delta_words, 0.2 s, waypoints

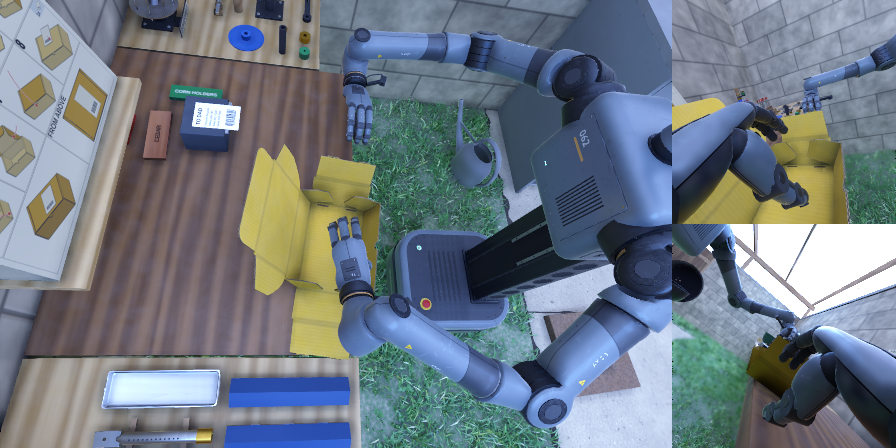R 192 803 598, 0 68 -74, 1 -74 -68, 62, tips 17 8 124, 27 86 125, 6 86 125, -16 86 121. L 165 739 267, 19 79 58, 39 48 -79, 80, tips 17 1 124, 28 -95 125, 6 -95 125, -17 -95 121. Base. Camera 1636, 15 91 38, 99 -16 0

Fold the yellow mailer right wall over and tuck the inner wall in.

R right 0 tipaway 0 open 1t500500500i500499499m500500500r500501500 L left 12 down 7 away 4 tipnear 12 cw 10 tipleft 8t500500501i500500500m500500500r500500500 B500500500
